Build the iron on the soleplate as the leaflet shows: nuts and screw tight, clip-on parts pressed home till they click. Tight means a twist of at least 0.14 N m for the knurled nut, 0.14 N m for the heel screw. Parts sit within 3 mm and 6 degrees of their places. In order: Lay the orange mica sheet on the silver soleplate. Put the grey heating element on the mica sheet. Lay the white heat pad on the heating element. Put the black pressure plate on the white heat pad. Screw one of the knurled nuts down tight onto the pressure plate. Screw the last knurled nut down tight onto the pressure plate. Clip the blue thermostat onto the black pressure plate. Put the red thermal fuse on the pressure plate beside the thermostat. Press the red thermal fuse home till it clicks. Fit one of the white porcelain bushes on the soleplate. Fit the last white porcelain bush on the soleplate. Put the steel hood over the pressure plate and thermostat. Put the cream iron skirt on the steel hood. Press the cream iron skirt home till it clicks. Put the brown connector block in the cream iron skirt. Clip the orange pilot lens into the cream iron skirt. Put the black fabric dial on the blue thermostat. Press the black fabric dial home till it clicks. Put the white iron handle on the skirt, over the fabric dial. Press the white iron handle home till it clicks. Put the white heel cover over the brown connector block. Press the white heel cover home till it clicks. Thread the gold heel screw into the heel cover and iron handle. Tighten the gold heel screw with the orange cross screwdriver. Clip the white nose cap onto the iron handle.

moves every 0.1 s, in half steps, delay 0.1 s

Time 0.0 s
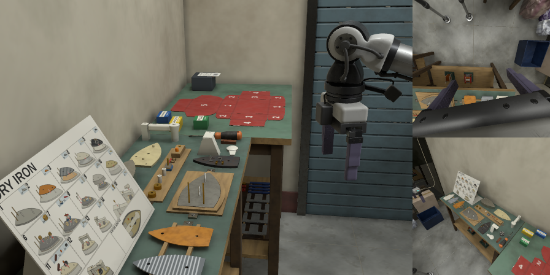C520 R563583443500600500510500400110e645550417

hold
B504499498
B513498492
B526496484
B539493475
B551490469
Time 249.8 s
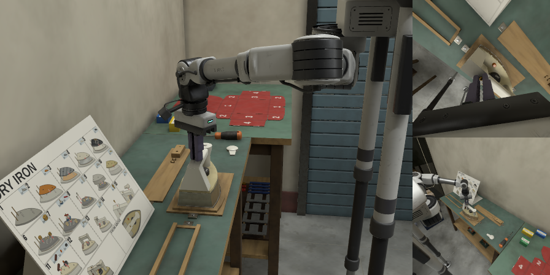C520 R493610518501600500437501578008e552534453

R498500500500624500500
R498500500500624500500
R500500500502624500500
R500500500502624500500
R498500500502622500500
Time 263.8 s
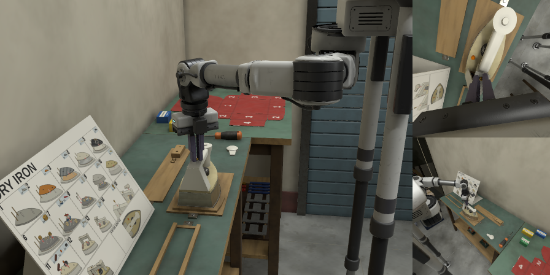C520 R493611518501600500596499529008e553542451

R500500500500622498500
R500502500500622500500
R500502500502624500500
R500502500502624498500
R500502500500624498500
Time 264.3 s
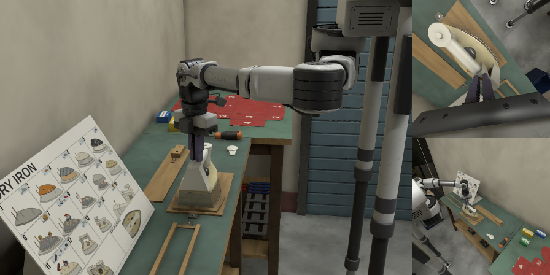C520 R493611518501600500570500429008e553546451

R500502500500624500500e500518498
R500502500500624500500
R500502500500620498500
R500502500500600498500
R500502500500572498507
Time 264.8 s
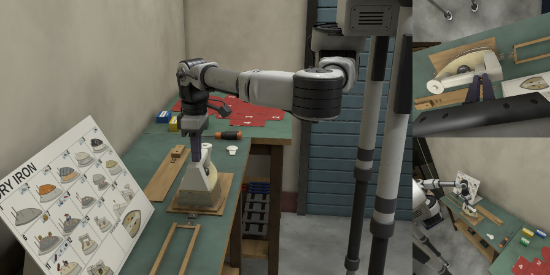C520 R493611518501600500470500404008e552549450

R500502500500540500500
hold
hold
R500502500500500498500
hold
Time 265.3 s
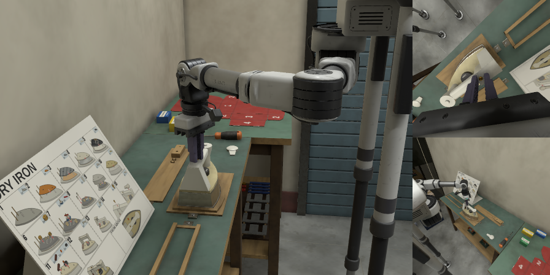C520 R492611518500600500440500420015e552549450

hold
R500502502500474500500
R500502502500446500500
R500502500500414500500
R500502498500392500500
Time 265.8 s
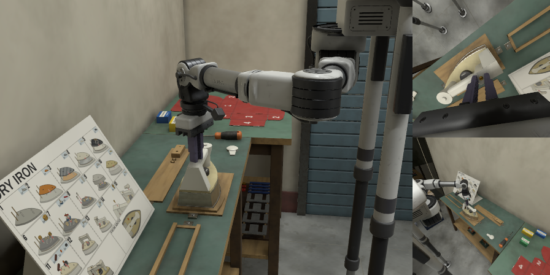C520 R492611518501600500454500411015e552549451

R500502498498378500500e500496500
R500502498498376498500
R500502500500376500500
R500502498500376500500
R500502498500376500500
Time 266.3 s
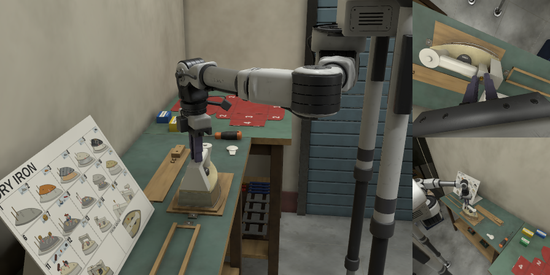C520 R493611518501600500551499414015e552547451

R500502498500376500500
R500502498498376500500
R500502500498376498500
R500502500500378500500e497492505
R500502498500378500500
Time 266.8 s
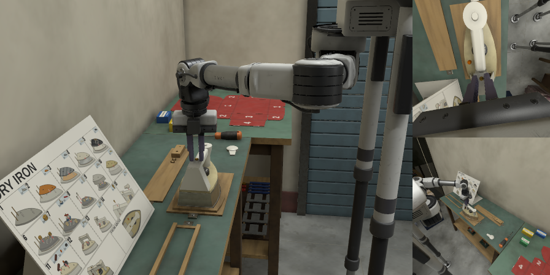C520 R493611518501600500600499506015e552543451

R500502498500376500500
R500502498500376500500
R502502500500376500500
R502502500500376498500
R502502500500376498500e498488502
